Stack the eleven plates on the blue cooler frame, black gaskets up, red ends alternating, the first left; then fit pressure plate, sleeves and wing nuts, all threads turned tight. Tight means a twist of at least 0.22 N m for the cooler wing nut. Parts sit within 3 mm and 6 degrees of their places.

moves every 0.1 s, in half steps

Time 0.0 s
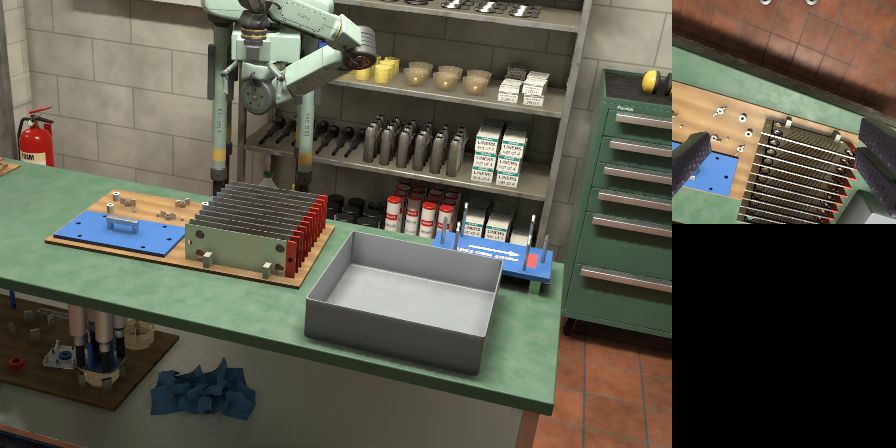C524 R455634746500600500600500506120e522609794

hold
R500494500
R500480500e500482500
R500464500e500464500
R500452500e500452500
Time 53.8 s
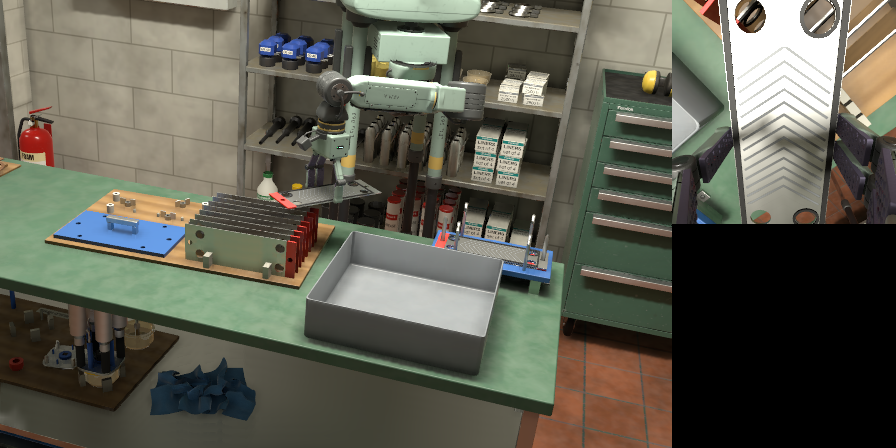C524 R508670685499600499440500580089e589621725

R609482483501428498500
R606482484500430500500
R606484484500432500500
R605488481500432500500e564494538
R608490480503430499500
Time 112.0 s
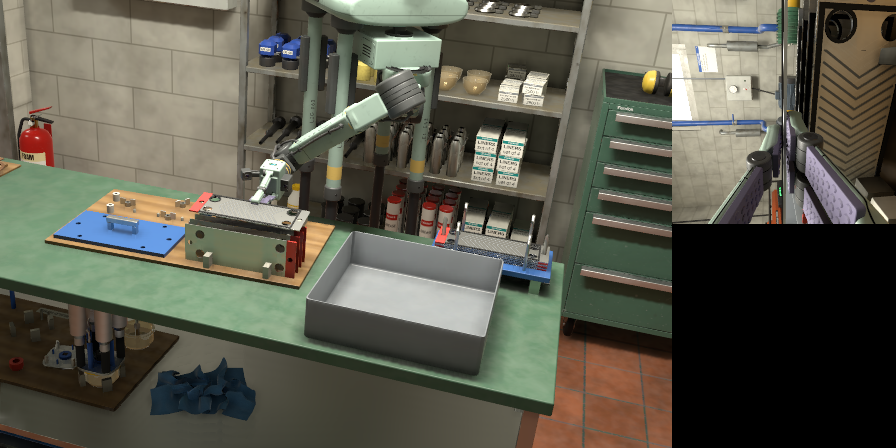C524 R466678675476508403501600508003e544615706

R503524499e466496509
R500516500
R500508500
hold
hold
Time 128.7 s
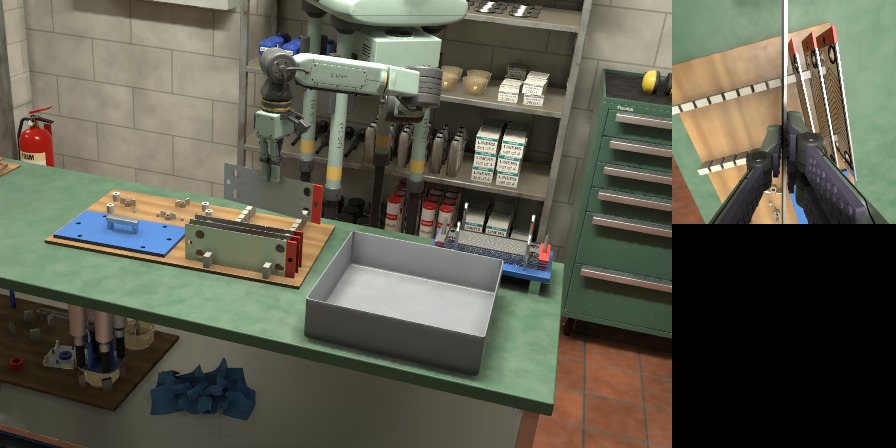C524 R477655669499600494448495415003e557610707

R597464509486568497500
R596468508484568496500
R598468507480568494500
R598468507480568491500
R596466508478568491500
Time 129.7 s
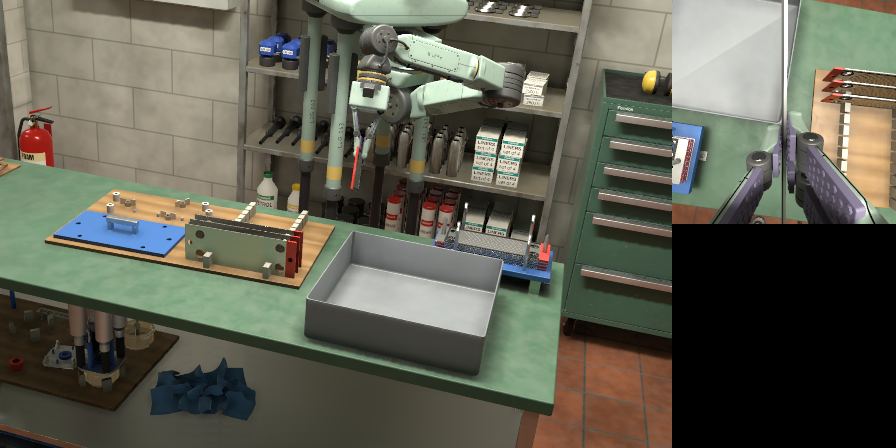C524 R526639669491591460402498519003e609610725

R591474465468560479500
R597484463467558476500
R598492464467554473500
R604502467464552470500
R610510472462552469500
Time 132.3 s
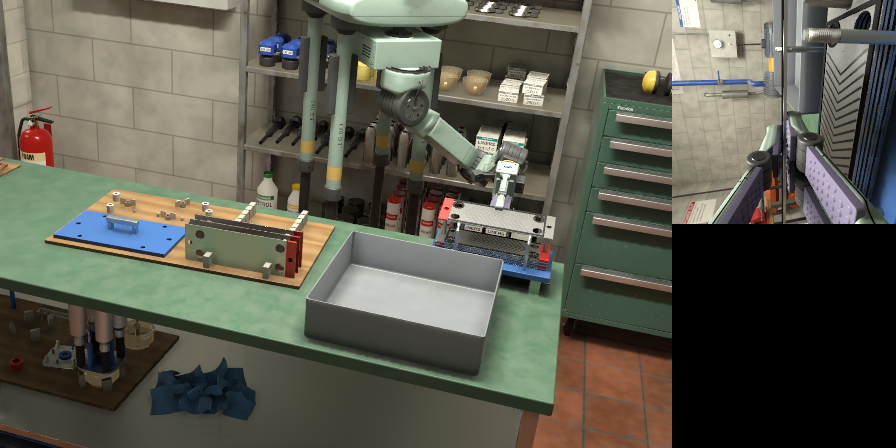C524 R608673680473519406506598518003e623699819

R499518497499502502500
R501524498
R500530500
R500536500
R500538500
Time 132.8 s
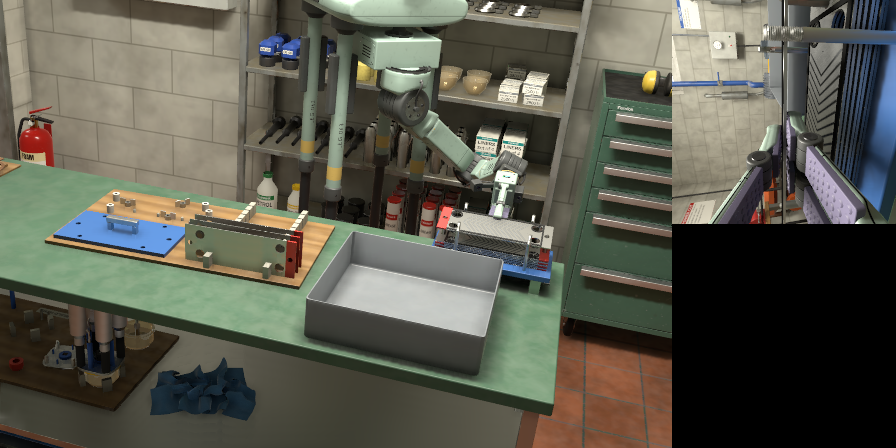C524 R608679679472518406505598518003e619703821

R500532500
R500524500
hold
R500504500500500500510
R500496500500500500506
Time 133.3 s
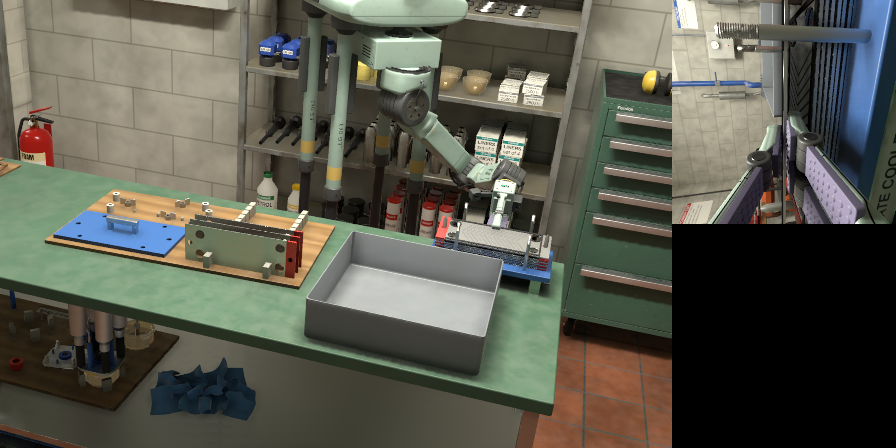C524 R608685679472519406505598518004e617705822

R501494503
R503494515
R508498532
R512500541
R512500538
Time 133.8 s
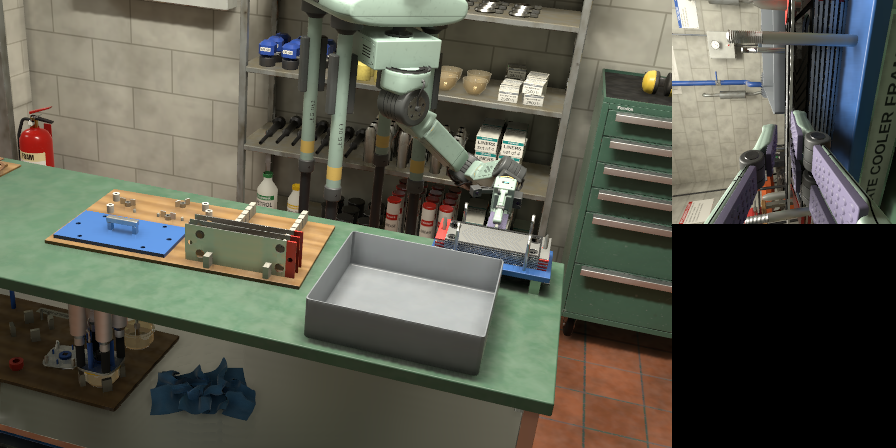C524 R610684685472519406505598518012e615704826

R506500523
hold
hold
hold
R503486506
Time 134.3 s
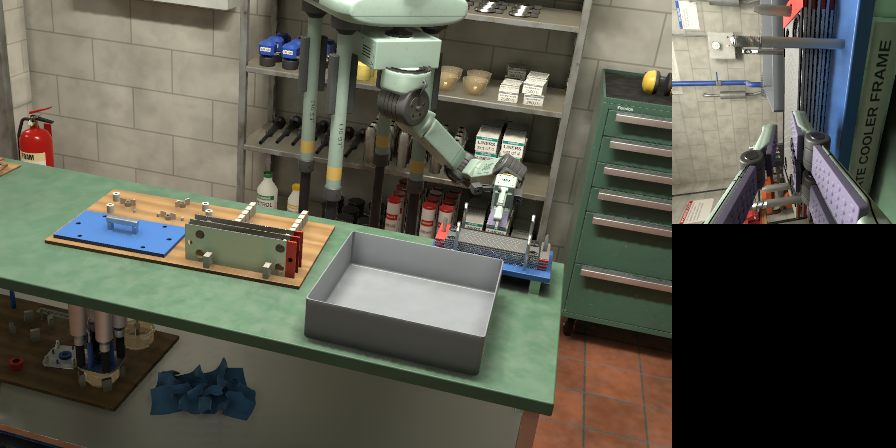C524 R610684688472519406505598518012e613704829

R503466511500500500503
R502442510504498500500
R495426502511498501500
R478424473522496505500e590414455
R460434443532492512500e607396414
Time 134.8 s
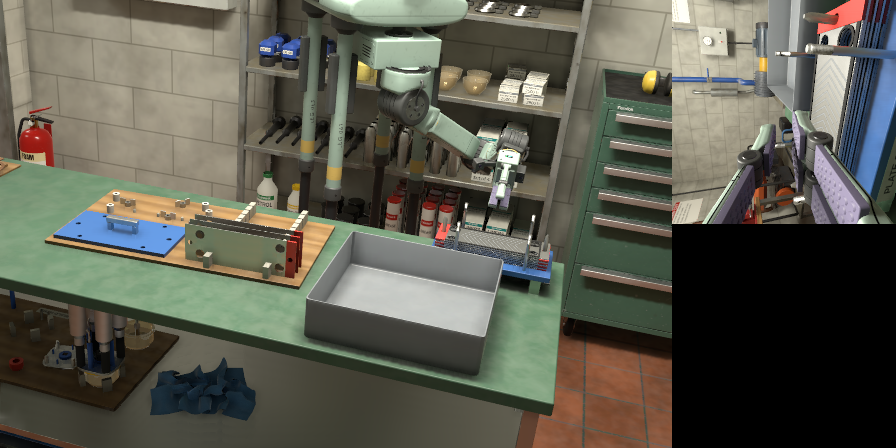C524 R608668686474529408502596529015e625692826

R437450422541486522500e606388373
R424466417545480531500
R412482422543472539500
R401492427542466545500
R390500439541462547500
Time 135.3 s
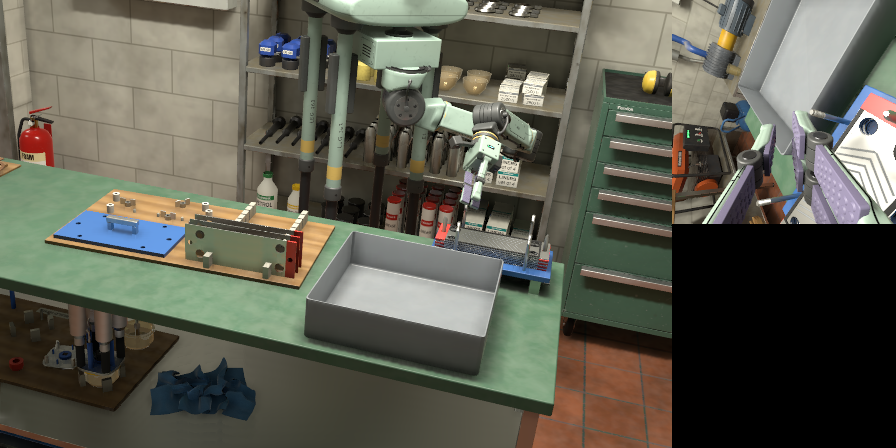C524 R587661666479555419466573559015e644667789

R380502452540462544500
R373504467539458541500
R369504478538456538500
R368506493538454538500
R371508509537452538500
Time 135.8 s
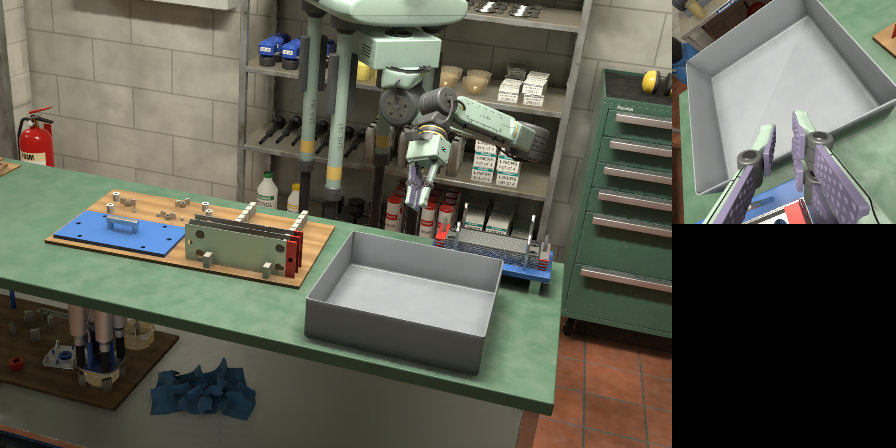C524 R554662660484574435424533556015e636653748

R375510522536448535500
R385512529535448532500
R394514539536444530500
R400514544535442528500
R406514541533442524500
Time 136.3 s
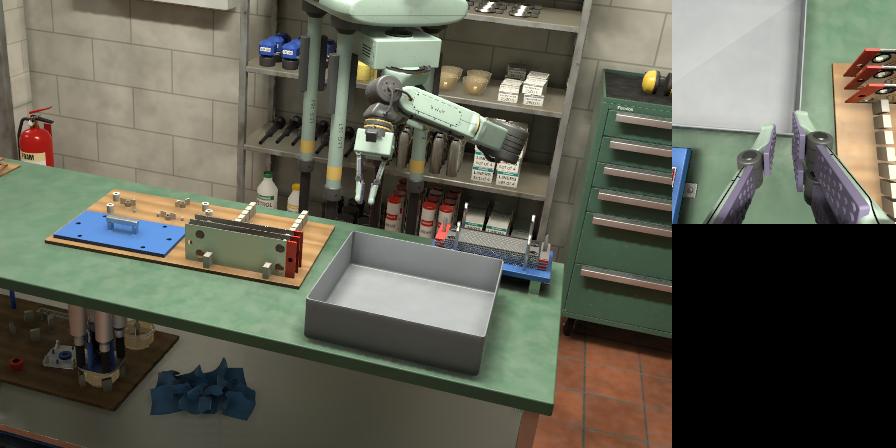C524 R526666669490588453401497517015e615645722

R407516530531442523500e426438447
R408516512530440520500e422424454
R407514496529436518500e410450452
R403514487529436518500
R404516481527436514500
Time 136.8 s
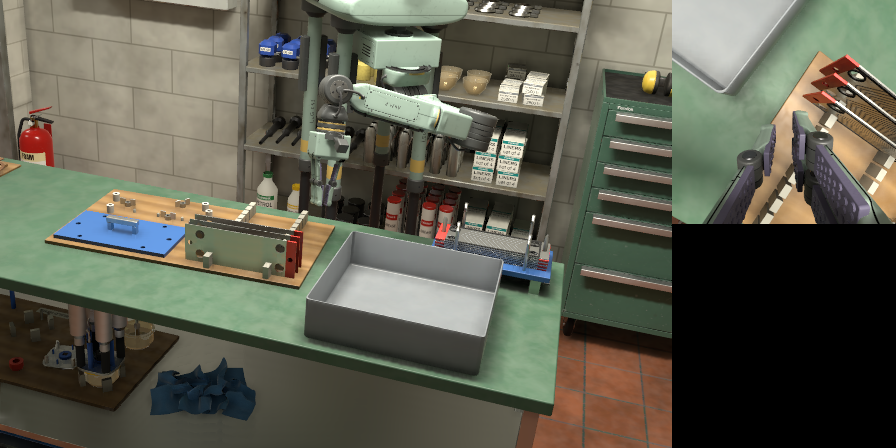C524 R501669669495596474410484460015e592634708

R402514480526436511500e393474468
R400514479523434508500e391472476
R400512479521434507500e385484482
R402514480520434506500
R403516478516434504500
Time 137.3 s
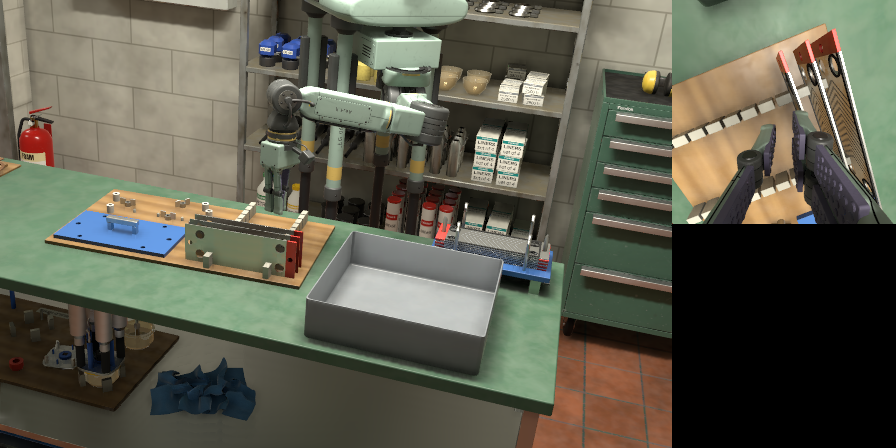C524 R476673664499600493448494415015e562630701

R409514479513438500500
R431510486511452501500
R456506490506468501500
R480504491
R493502496499496502500
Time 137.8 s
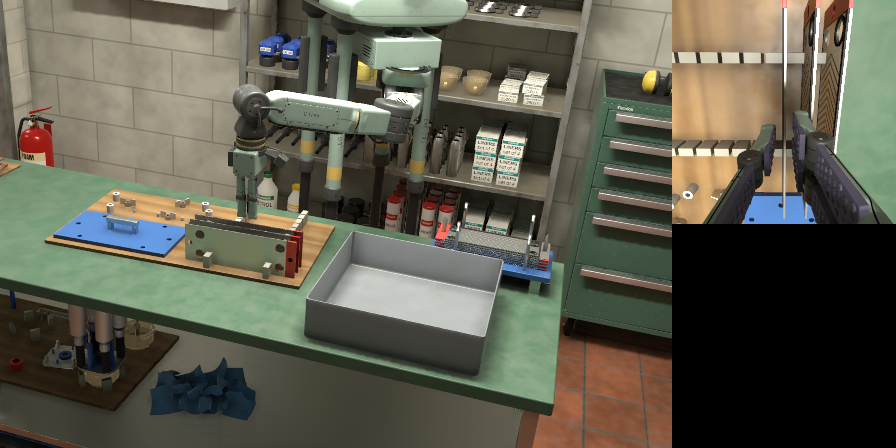C524 R463675661501600500477500403015e541631703

hold
hold
R500518500
R500538500
R500546500
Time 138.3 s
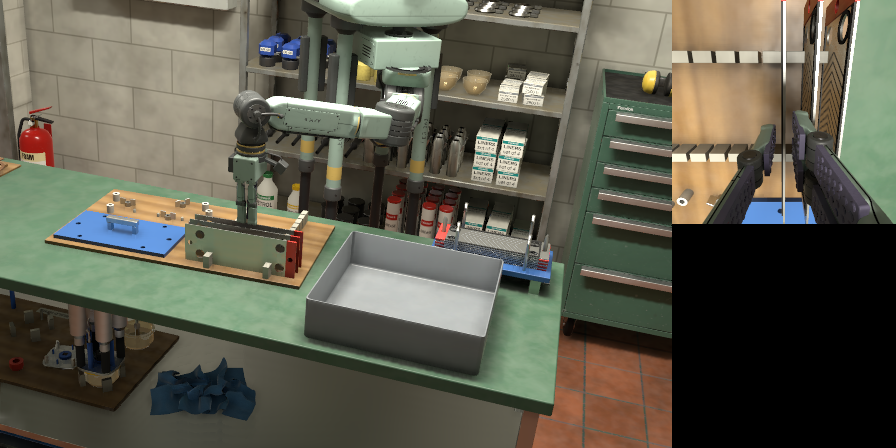C524 R463680661500600500477500403015e542633702

R500540500
R500524500
R500510500500500500485
hold
hold
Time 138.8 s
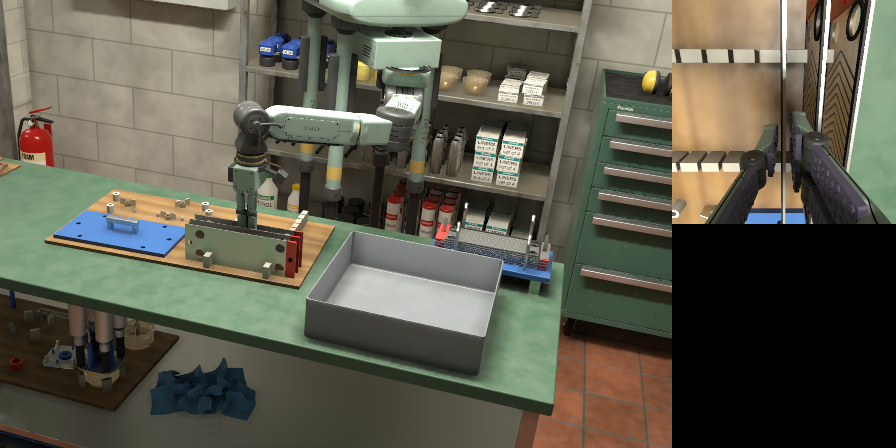C524 R463684661500600500477500403007e543635702

hold
hold
hold
hold
hold
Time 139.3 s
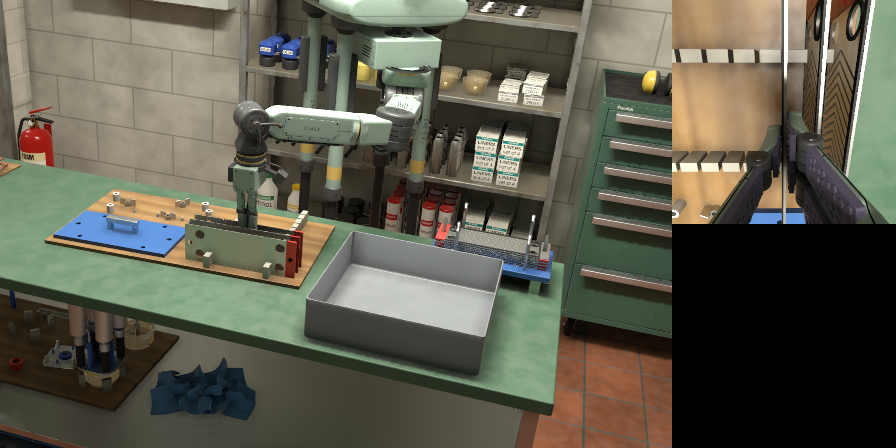C524 R463684661500600500477500403003e543635702

R500496500
R500482500
R500462500
R500430500
R500408500500502500500
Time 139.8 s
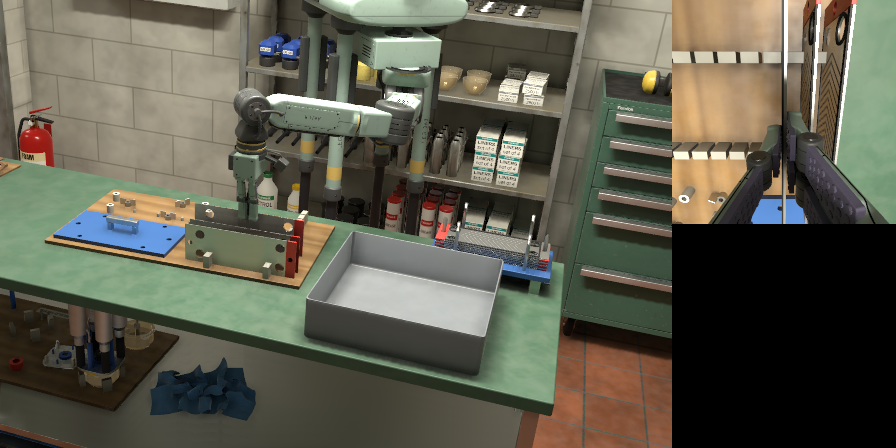C524 R463677661500600500477500403003e542632702

R499400502497510501500
R501414503496522500500
R502436501494540499500
R500456500491556500500
R500472500488566498500
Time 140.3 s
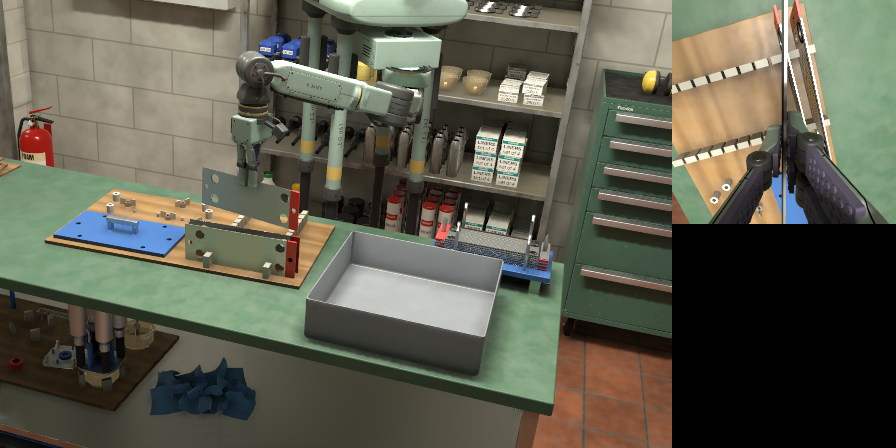C524 R463657662499600494447495415003e540621705

R500478500486566497500
R500480500481568497500e522496496
R500480500480568496500
R502480501479568493500
R502480501476566490500
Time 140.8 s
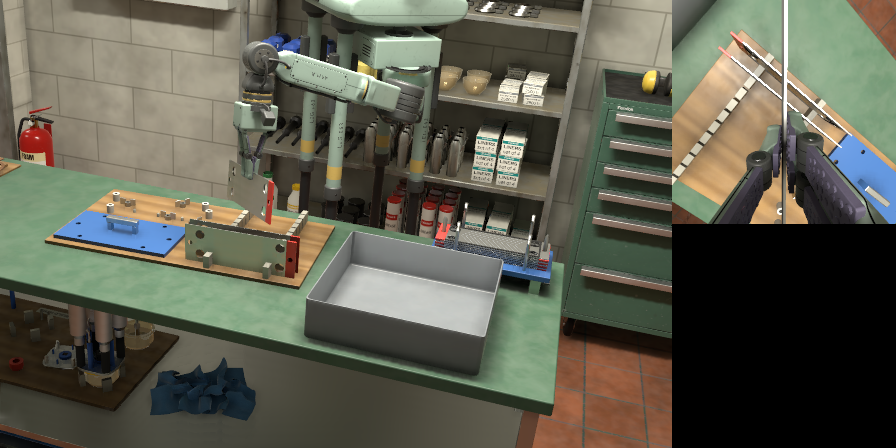C524 R463652662496598479408488463003e546619704

R500478500473566488500
R500478500473564488500
R500480500470564484500
R500480500469560481500
R499482502468558479500
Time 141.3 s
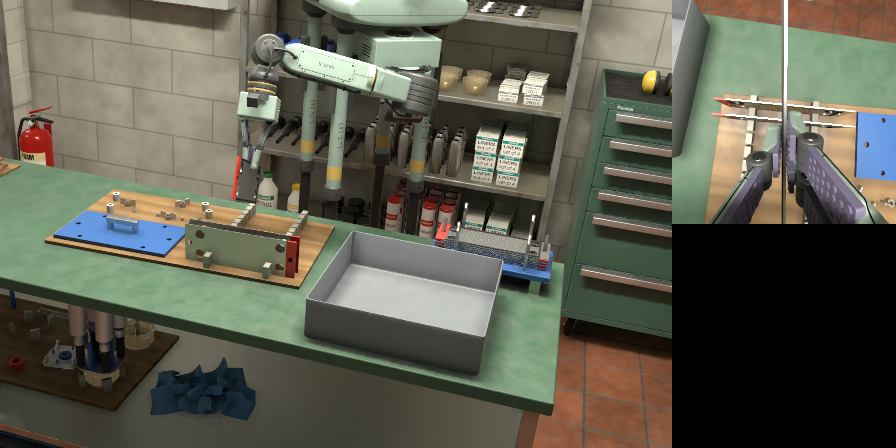C524 R463647662491590457402500520003e554615705

R499486502467558478500
R502494501464556474500
R500498500463554471500e528494503
R500508500462550469500e521516495
R500516500461548468500e519518494
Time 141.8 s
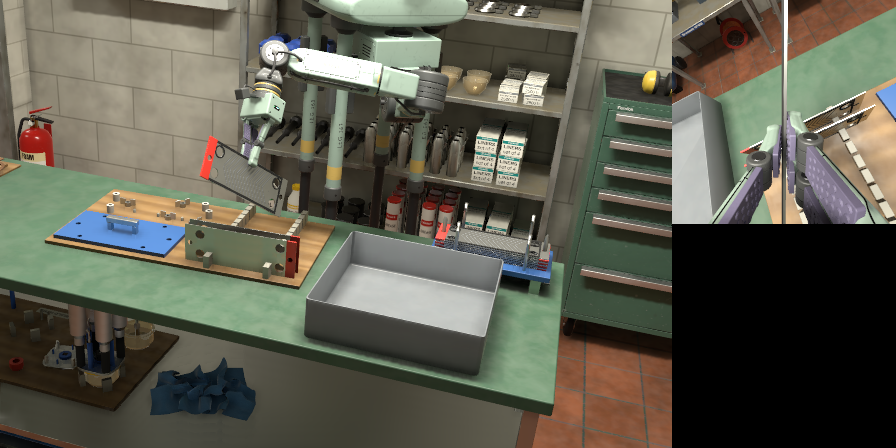C524 R463647662486575435426535557003e560613706

R500526500458546464500
R500532500457542461500
R500542500456538459500e512516495
R500548500456536459500e505526491
R500554500454532458500e496510495
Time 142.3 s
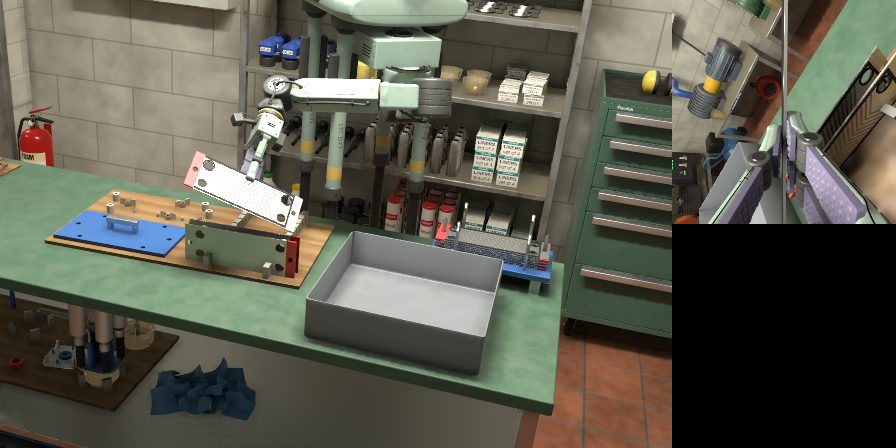C524 R463657661482551416468577554003e564616705

R499556502452528459500
R499564502448522461500
R502570501447516467500
R499570502452510479500e442520494
R498570504459506487500e408486510
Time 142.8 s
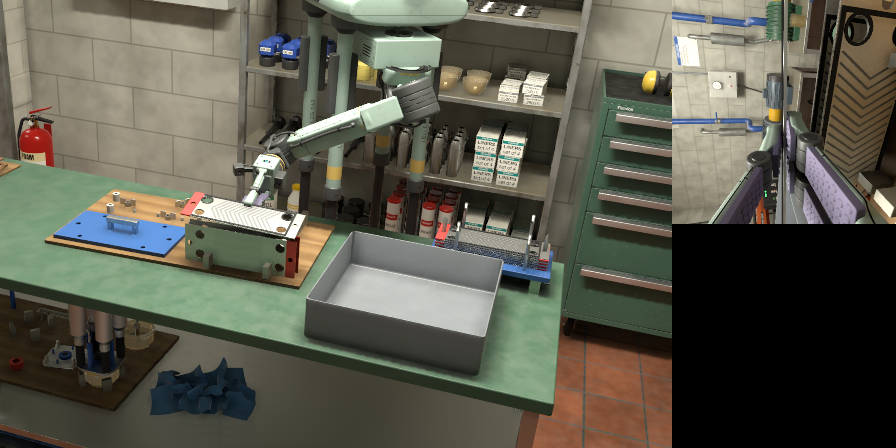C524 R463672662478519404498598520003e554618704

R499550502473504495500e404462524
R502538501486502497500e425468521
R504526497496498498500e460490511
R503518499e480502503
R500508500e493502501
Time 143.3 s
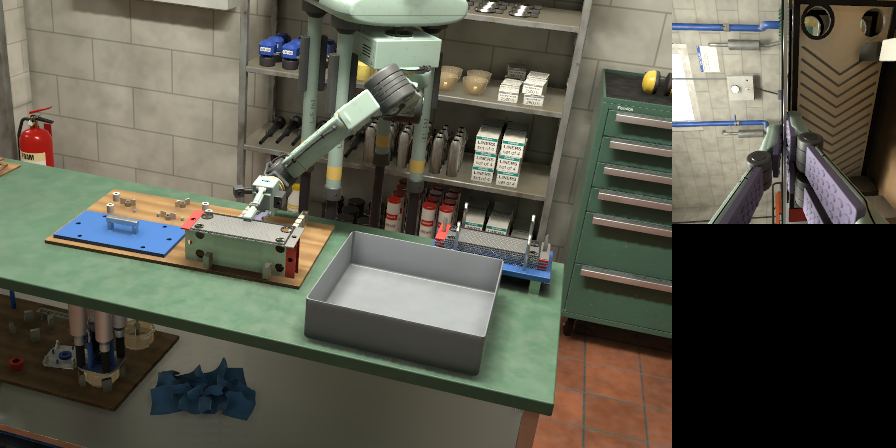C524 R463682662477507403502600507003e539613708

Re497500501
hold
hold
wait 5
R501500503499500502520
hold
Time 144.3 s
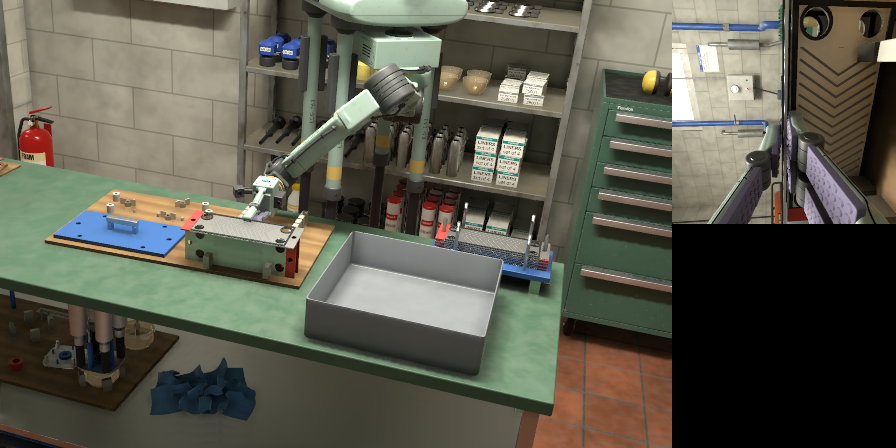C524 R463682662477507403501600507008e539613708

R500502500
hold
hold
hold
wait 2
R500500504
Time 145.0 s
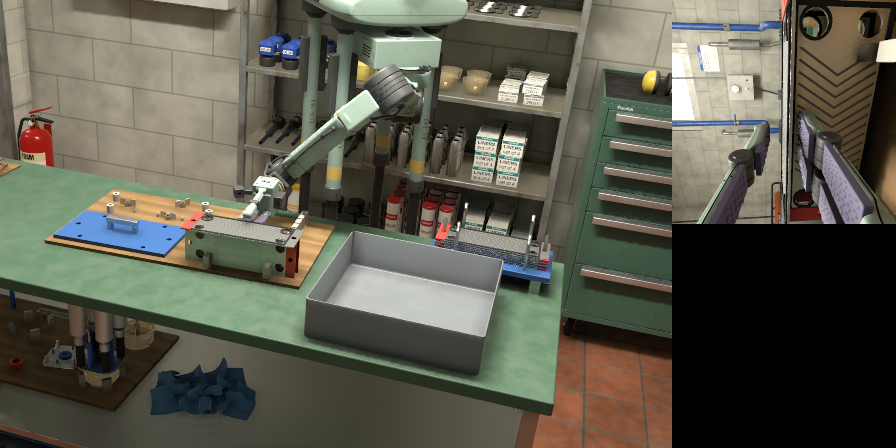C524 R463682662477507403501600507026e538614708

R502500513
R507498522501502498540
R508494532506500497540
R509484534518500496540e533480502
R505470525533500493540e572480497
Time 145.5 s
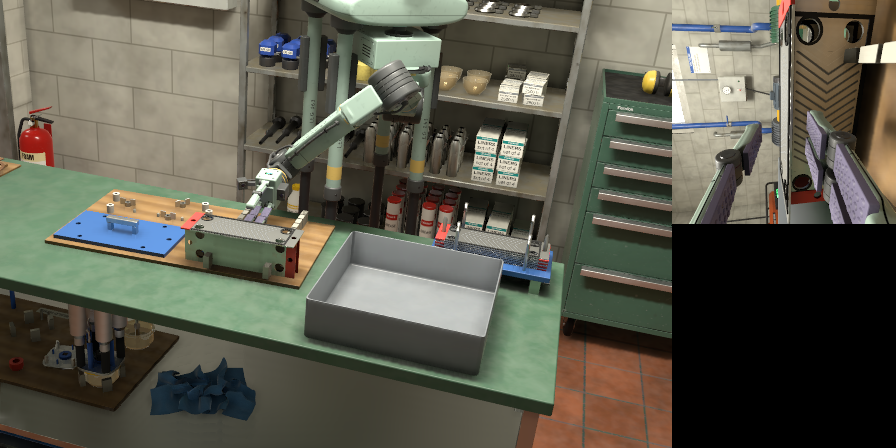C524 R464680669477516404503599515045e541611708

R503462506547500489540e599486493
R498462487558500485540e601504493
R493466471562500485540e583530488
R490470459565500485537e558544485
R489476456565502485500e520534488
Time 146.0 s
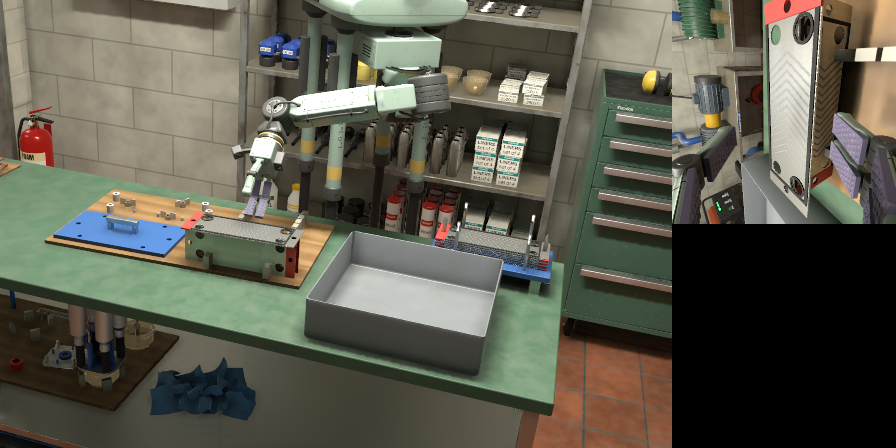C524 R463672663483565426515576563090e562614706

R489486460565502485500
R490492463565500485500
R490500468565500485500
R493506471564502486500
R493510474559502486500
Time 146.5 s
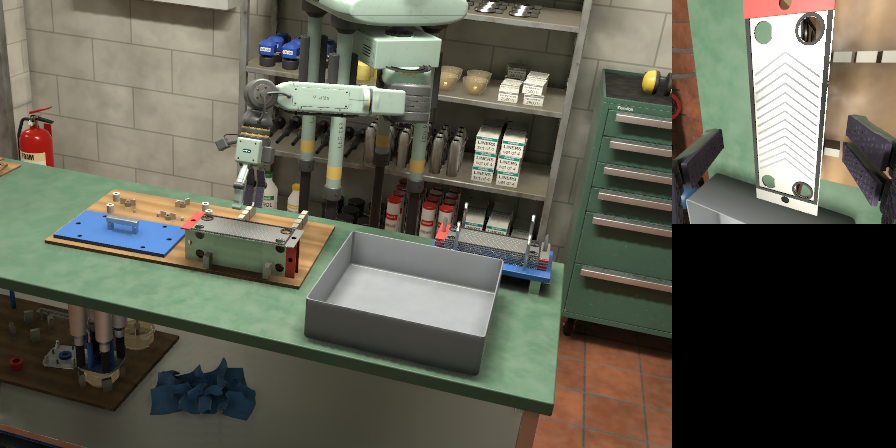C524 R461671655493596474523527594104e551620704

R494510477552500487500
R495506484537500490500
R499504488524500493500
hold
R500502496503498499500
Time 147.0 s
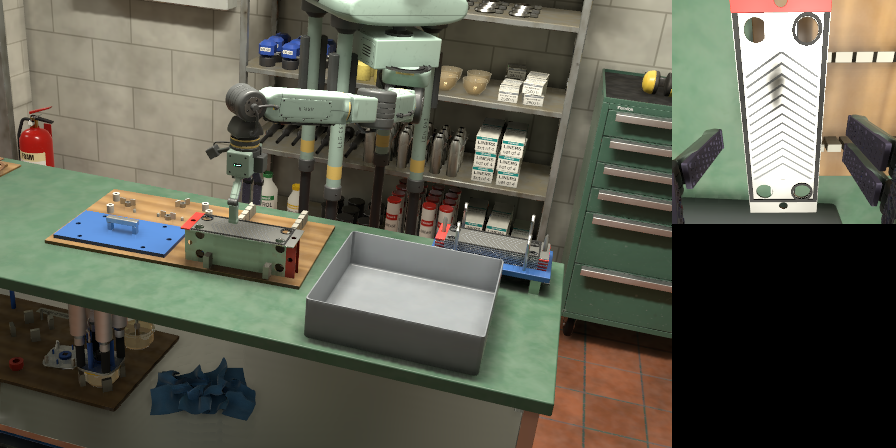C524 R460672652500600500524500597104e532625706

hold
hold
R501510498
R501522498
R504534497499498497500
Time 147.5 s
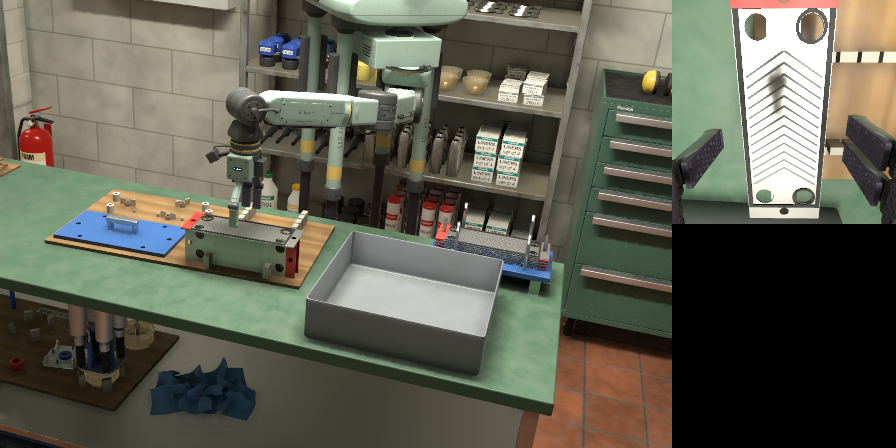C524 R460675651500600499523501597104e532626706

R504538497
R501534498
R500524500
R500512500
R500504500500500500476
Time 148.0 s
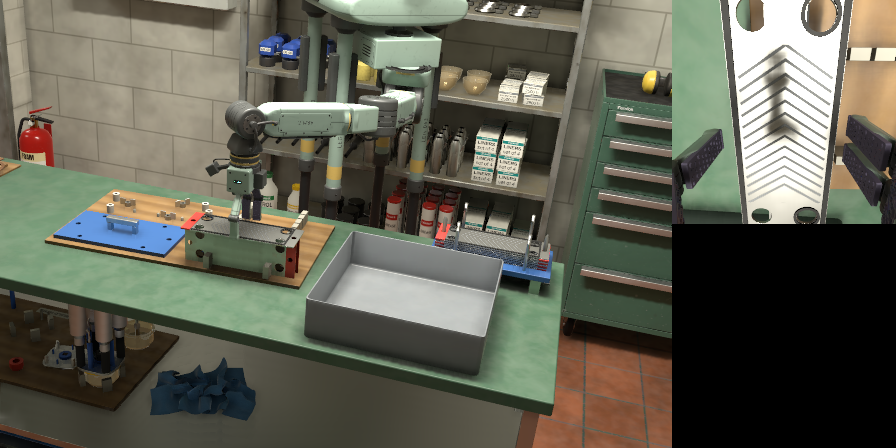C524 R461682651501600499522501597104e533629705

hold
hold
hold
hold
hold
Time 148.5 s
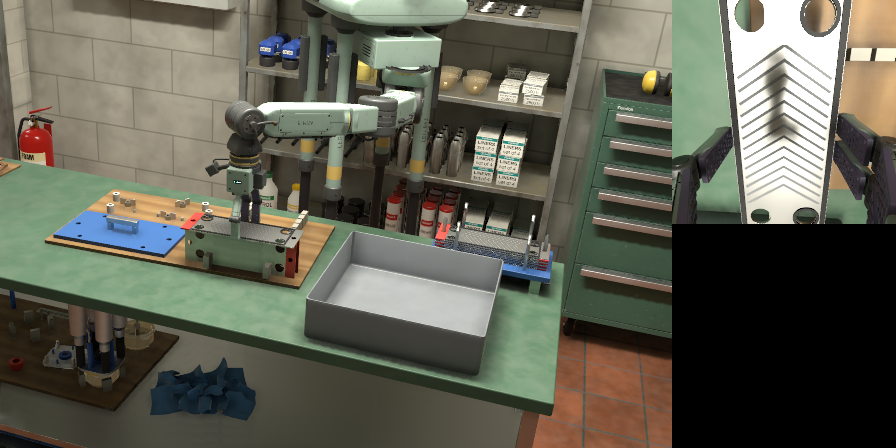C524 R461682651501600499522501597090e533629705

hold
hold
R500498500
R504488500500498500500
R514478503500492500500
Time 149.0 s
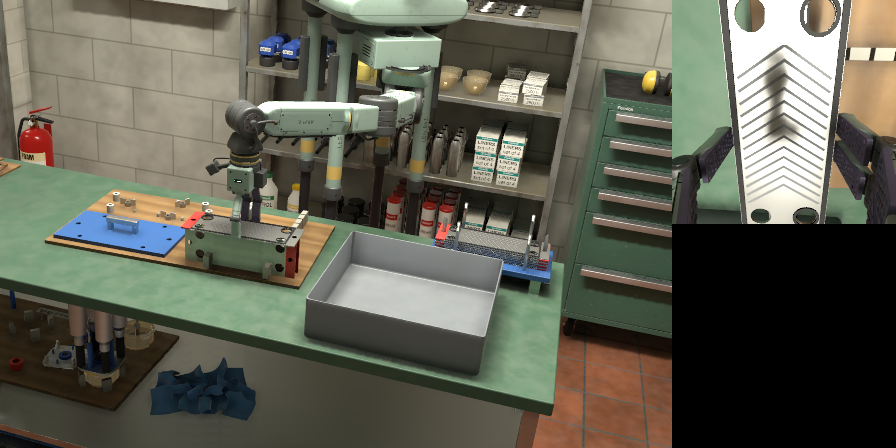C524 R461680651501600499521501598089e533629705

R537470506500478500500
R562466508501462503500
R588470508501446503500
R607476511502436501500e616472496
R612482514503432499500e615472505
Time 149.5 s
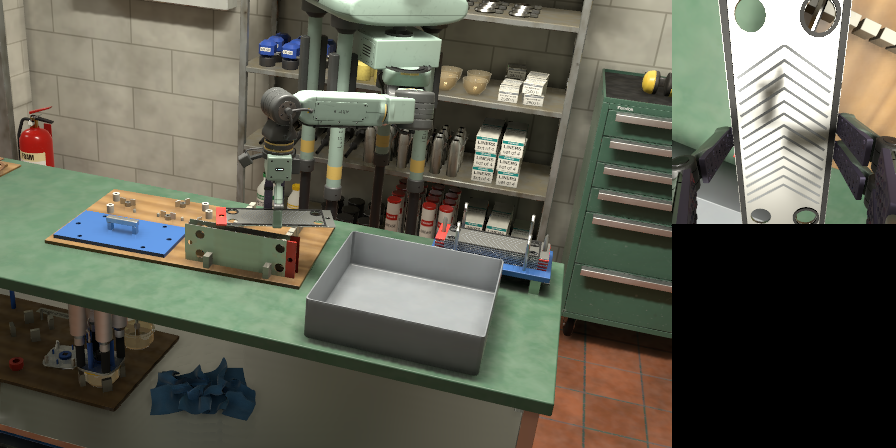C524 R481673654500600499479501598089e554623703

R617482514503430499500
R615482513502430501500
R617482514502428501500
R617482514501428498500
R617482514501430498500
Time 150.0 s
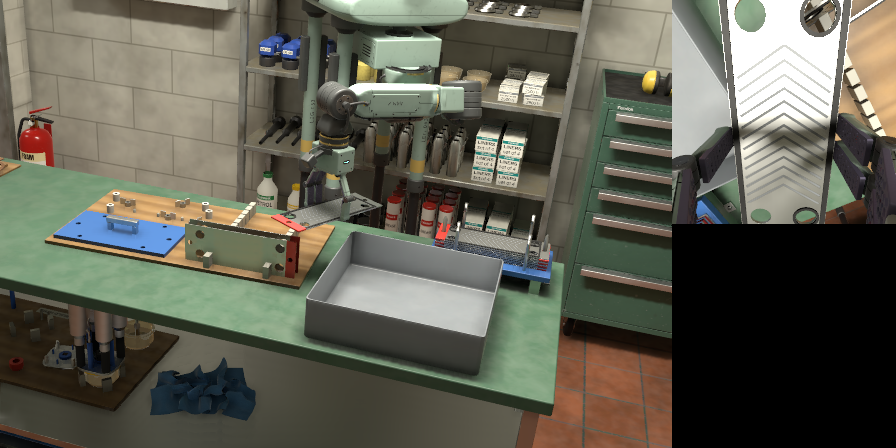C524 R511669657500600499425501567089e582617708

R618482513500428500500
R615484513502430501500
R615488513502430501500
R614490515502430501500
R615494513500430500500e577506552
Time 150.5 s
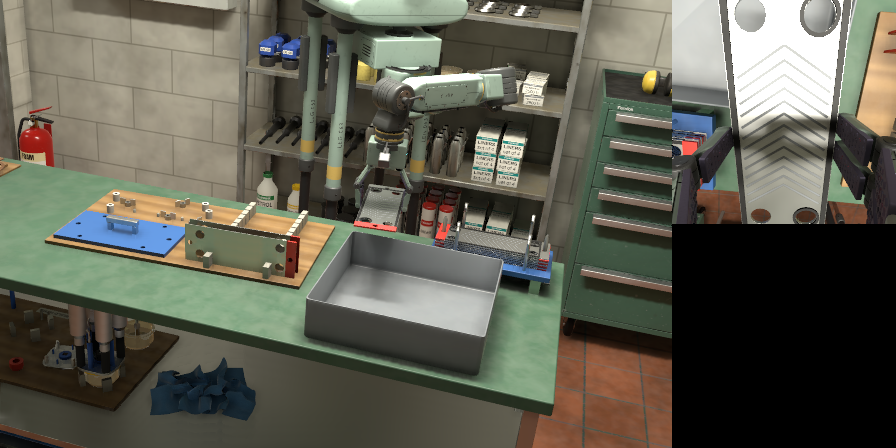C524 R537666661500600499401500516089e605611721

R618496513501428498500e574516553
R617500514503430499500
R615500513502430501500
R612498514500430500500
R615500513500430500500
